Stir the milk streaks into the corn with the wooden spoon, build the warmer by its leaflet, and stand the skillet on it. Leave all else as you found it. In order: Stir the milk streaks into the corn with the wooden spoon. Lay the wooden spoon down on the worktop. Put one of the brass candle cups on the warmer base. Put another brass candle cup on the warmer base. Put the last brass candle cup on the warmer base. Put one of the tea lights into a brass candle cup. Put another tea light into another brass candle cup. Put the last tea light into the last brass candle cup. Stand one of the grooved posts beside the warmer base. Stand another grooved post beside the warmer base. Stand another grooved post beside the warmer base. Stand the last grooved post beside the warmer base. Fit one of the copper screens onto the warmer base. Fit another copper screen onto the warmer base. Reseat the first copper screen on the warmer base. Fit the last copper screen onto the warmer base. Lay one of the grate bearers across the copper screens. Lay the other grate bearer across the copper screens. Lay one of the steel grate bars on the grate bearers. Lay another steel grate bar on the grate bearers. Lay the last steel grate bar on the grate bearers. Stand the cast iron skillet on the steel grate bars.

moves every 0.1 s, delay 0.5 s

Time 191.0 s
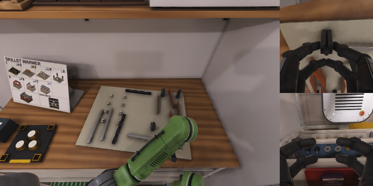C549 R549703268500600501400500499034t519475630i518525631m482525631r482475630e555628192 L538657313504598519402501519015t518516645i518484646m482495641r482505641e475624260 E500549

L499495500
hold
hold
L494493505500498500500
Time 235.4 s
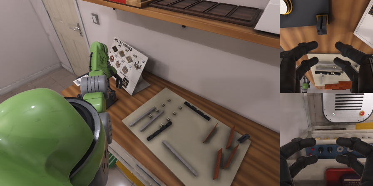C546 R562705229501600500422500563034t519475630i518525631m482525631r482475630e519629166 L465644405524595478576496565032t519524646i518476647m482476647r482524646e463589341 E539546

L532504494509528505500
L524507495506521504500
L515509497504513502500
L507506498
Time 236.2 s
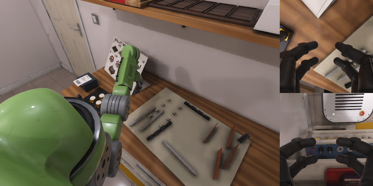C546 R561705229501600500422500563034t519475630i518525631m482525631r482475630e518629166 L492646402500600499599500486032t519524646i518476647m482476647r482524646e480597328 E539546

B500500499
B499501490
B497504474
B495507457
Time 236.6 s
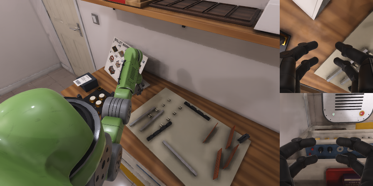C546 R561705229501600500422500563034t519475630i518525631m482525631r482475630e518629166 L493647402500600500599500483032t519524646i518476647m482476647r482524646e481598327 E539546

B494509445
B493510438
B492511437
B493510442
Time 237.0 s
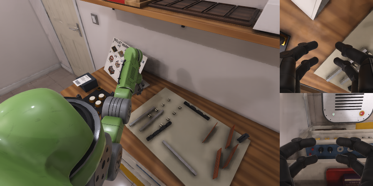C546 R561705229501600500422500563034t519475630i518525631m482525631r482475630e517629166 L493647402500600500599500483032t519524646i518476647m482476647r482524646e481598327 E539546

B495508453
B497505469
B498502486
B499501491
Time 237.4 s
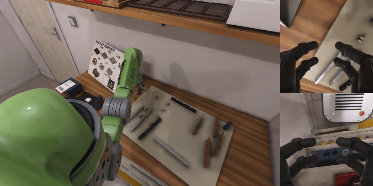C546 R561705229501600500422500563034t519475630i518525631m482525631r482475630e516629166 L493647402500600500599500483032t519524646i518476647m482476647r482524646e482598327 E539546

B497501484
B495502472
B493503460
B491505449
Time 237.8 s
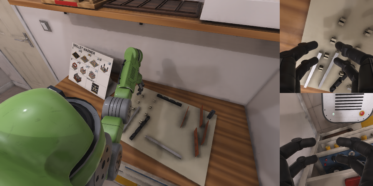C546 R561705229501600500422500563034t519475630i518525631m482525631r482475630e518629166 L493647402500600500599500483032t519524646i518476647m482476647r482524646e481598327 E539546

B489505440
B488506433
B487507428
B486507424
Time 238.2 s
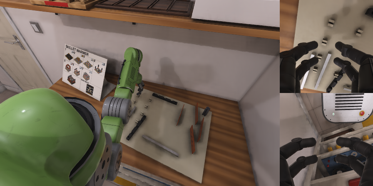C546 R561705229501600500422500563034t519475630i518525631m482525631r482475630e516629165 L493647402500600500599500483032t519524646i518476647m482476647r482524646e481598327 E539546

B486507422
B487507423
B487507425
B487506429
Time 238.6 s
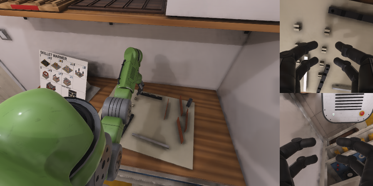C546 R561705229501600500422500563034t519475630i518525631m482525631r482475630e516629165 L493647402500600500599500483032t519524646i518476647m482476647r482524646e483598327 E539546

B488506435
B490505443
B492504453
B494503464
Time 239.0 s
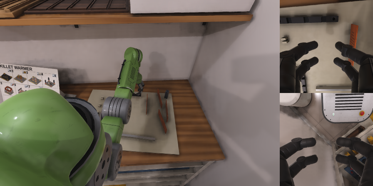C546 R561705229501600500422500563034t519475630i518525631m482525631r482475630e516629166 L493647402500600500599500483032t519524646i518476647m482476647r482524646e483598327 E539546

B496502475
B498501487
hold
hold
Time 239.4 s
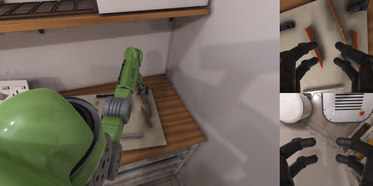C546 R561705229501600500422500563034t519475630i518525631m482525631r482475630e517629166 L493647402500600500599500483032t519524646i518476647m482476647r482524646e482598327 E539546

L500499500
L501499506
L502499515
L505499529
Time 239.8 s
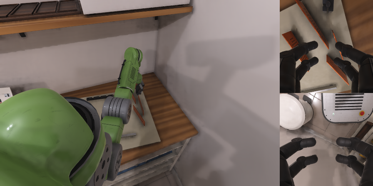C546 R561705229501600500422500563034t519475630i518525631m482525631r482475630e518629166 L493647402500600500599500483032t519524646i518476647m482476647r482524646e481598327 E539546

L506499538
L505499533
L504499522
L502498509
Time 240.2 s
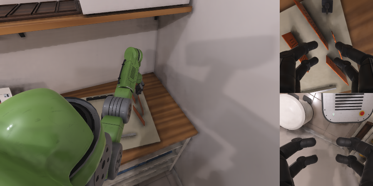C546 R561705229501600500422500563034t519475630i518525631m482525631r482475630e518629166 L493647404500600500599500483032t519524646i518476647m482476647r482524646e481597331 E539546

hold
L500498498
hold
L500501499
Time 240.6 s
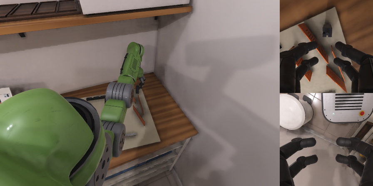C546 R561705229501600500422500563034t519475630i518525631m482525631r482475630e518629166 L495648418499600499599500483032t519524646i518476647m482476647r482524646e483589343 E539546

L501511499500499500500
L501522499500498500500
L501524499
L500521499
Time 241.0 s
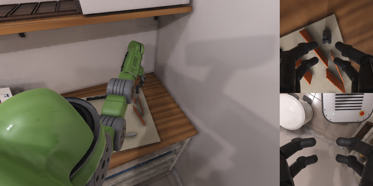C546 R561705229501600500422500563034t519475630i518525631m482525631r482475630e518629166 L496647420500600500599500483032t519524646i518476647m482476647r482524646e483589344 E539546

L500514498
L500506498
hold
hold
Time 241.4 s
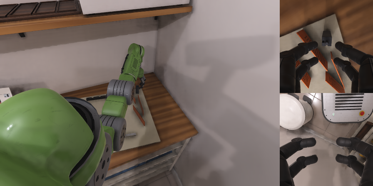C546 R561705229501600500422500563034t519475630i518525631m482525631r482475630e518629166 L496654420500600500599500485032t519524646i518476647m482476647r482524646e483592344 E539546

Lt500498500i500503500m500503500r500497500
Lt500492500i500509500m500508500r500492500
Lt500489500i500512500m500512500r500488500
Lt500494500i500505500m500505500r500495500
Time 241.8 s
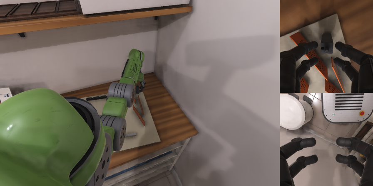C546 R561705229501600500422500563034t519475630i518525631m482525631r482475630e518629166 L496659420500600500599500485032t519524646i518476647m482476647r482524646e483594343 E539546

Lt500494498i500511496m500511496r500490496
Lt500484492i500525487m500522488r500479488
Lt500475486i500536478m500532480r500468480
Lm500524485r500476485
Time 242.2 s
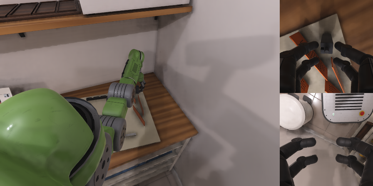C546 R561705229501600500422500563034t519475630i518525631m482525631r482475630e518629166 L496659420500600500599500485023t519519646i518481647m482480647r482519647e483594343 E539546

Lt500474487i500537479m500524486r500476486
hold
Lr500476486
L500493499
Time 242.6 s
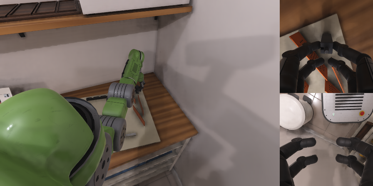C546 R561705229501600500422500563034t519475630i518525631m482525631r482475630e518629166 L496659420500600500599500485016t519516646i518484646m482495642r482506642e483594343 E539546

L500488499
L500483499
L500482498
L500487498
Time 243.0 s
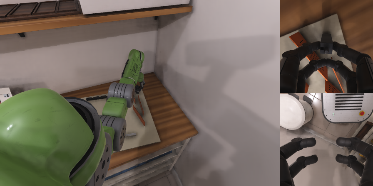C546 R561705229501600500422500563034t519475630i518525631m482525631r482475630e518629166 L496659419500600500599500485015t519515646i518484646m482495642r482505641e483594343 E539546

L500494498
hold
hold
L500484498
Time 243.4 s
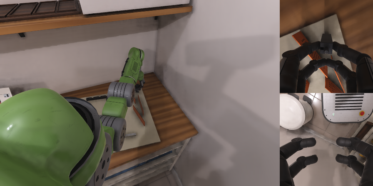C546 R561705229501600500422500563034t519475630i518525631m482525631r482475630e518629166 L496655420500600500599500485015t519515646i518484646m482495642r482505642e483592343 E539546

L500469498
L500462498
L500465498
L500478498
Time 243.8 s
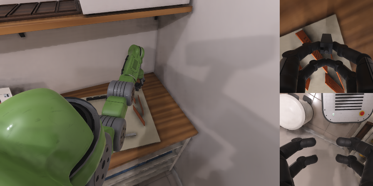C546 R561705229501600500422500563034t519475630i518525631m482525631r482475630e518629166 L496653420500600500599500485015t519515646i518484646m482495642r482505642e483592343 E539546

L501491499
hold
hold
hold
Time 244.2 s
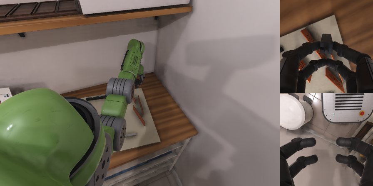C546 R561705229501600500422500563034t519475630i518525631m482525631r482475630e518629166 L496641419500600500599500485015t519515646i518484646m482495642r482505642e483585343 E539546

hold
B500500503
B500500513
B501500527
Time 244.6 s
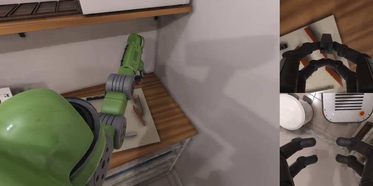C546 R561705229501600500422500563034t519475630i518525631m482525631r482475630e518629166 L496638420500600500599500485015t519515646i518484646m482495642r482505642e483583344 E539546

B501500542
B501499554
B501499563
L499498498501500499500 B502500569
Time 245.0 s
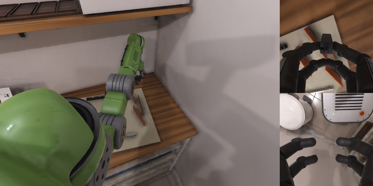C546 R561705229501600500422500563034t519475630i518525631m482525631r482475630e518629166 L496638420500600500599500485015t519515646i518484646m482495642r482505642e482584344 E539546

B502500573
B502499572
L500498498500500500500 B501499568
L501497498 B501500561
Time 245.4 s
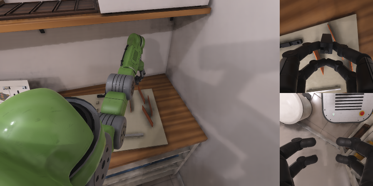C546 R561705229501600500422500563034t519475630i518525631m482525631r482475630e520629166 L496638419500600500599500485015t519515646i518484646m482495642r482505642e480584343 E539546

B501500552
B501500540
B501500527
B500500512
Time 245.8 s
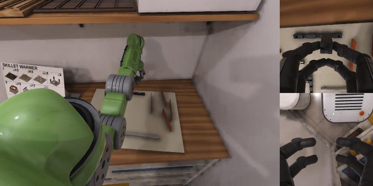C546 R561704229501600500422500563034t519475630i518525631m482525631r482475630e520629166 L496638419500600500599500485015t519515646i518484646m482495642r482505642e480584343 E539546

hold
hold
hold
hold
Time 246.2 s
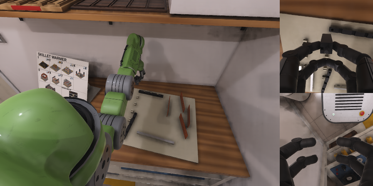C546 R561705229501600500422500563034t519475630i518525631m482525631r482475630e519629166 L496638420500600500599500485015t519515646i518484646m482495642r482505642e483584344 E539546

hold
L493498496500498500500
L484498493500495500500
L470498489500490500500
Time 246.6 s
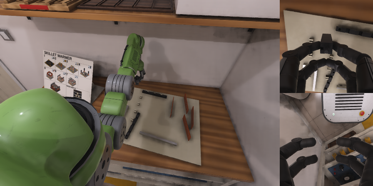C546 R561705229501600500422500563034t519475630i518525631m482525631r482475630e518629166 L496638420500600500599500485015t519515646i518484646m482495642r482505642e483584344 E539546

L458498485500485500500
L451498483500483500500
L448498482500483500500
L447499482500483500500
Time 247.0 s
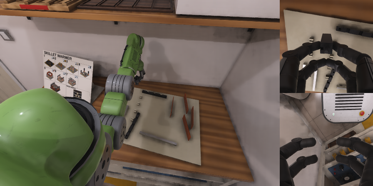C546 R561705229501600500422500563034t519475630i518525631m482525631r482475630e518629166 L494638419500600500599500487015t519515646i518484646m482495642r482505642e481585342 E539546

L447499482500482501500
L448498482499482501500
L448498482499482500500
L447498482499482500500
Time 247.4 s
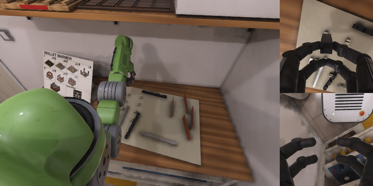C546 R561705229501600500422500563034t519475630i518525631m482525631r482475630e518629166 L476638413501600501600499508015t519515646i518484646m482495642r482505642e472590336 E539546

L447498482500482501500
L447498482500482501500
L448499482500483500500
L448498482500483500500
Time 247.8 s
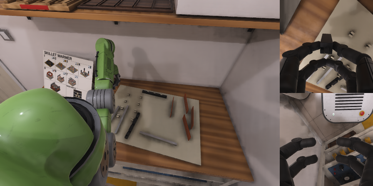C546 R561705229501600500422500563034t519475630i518525631m482525631r482475630e518629166 L453638406501600501594499534015t519515646i518484646m482495642r482505642e462592330 E539546

L448498482500483501500
L448498483500482501500
L448498483500482501500
L448498483500483501500
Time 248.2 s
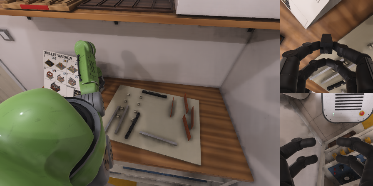C546 R561705229501600500422500563034t519475630i518525631m482525631r482475630e518629166 L430638399501600500581499558015t519515646i518484646m482495642r482505642e452593327 E539546

L448498482500483500500
L449498482500482500500
L449499482500482501500
L450505483500483501500
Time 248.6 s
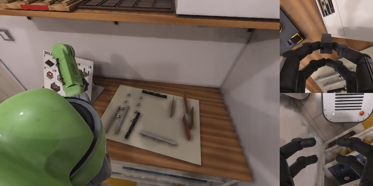C546 R561705229501600500422500563034t519475630i518525631m482525631r482475630e518629166 L407638392501600500563499578015t519515646i518484646m482495642r482505642e441592325 E539546

L451512483500484501500
L458523486501486501500
L467531489501488502500
L481530493501493502500
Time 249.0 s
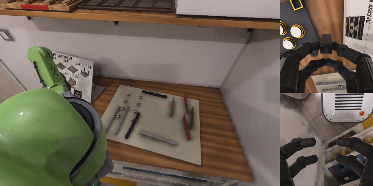C546 R562705229501600500422500563034t519475630i518525631m482525631r482475630e518629166 L385638384501600500541500591015t519515646i518484646m482495642r482505642e429590325 E539546

L493522497501497501500
L499512499
hold
hold
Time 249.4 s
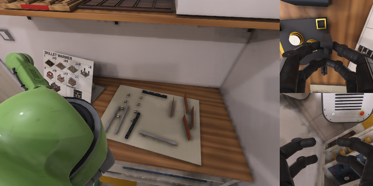C546 R562705229501600500422500563034t519475630i518525631m482525631r482475630e519629167 L365646378502600499519500598015t519515646i518484646m482495642r482505642e418590324 E539546

L502498500500500501500
hold
L501499499
L502501499500500501500
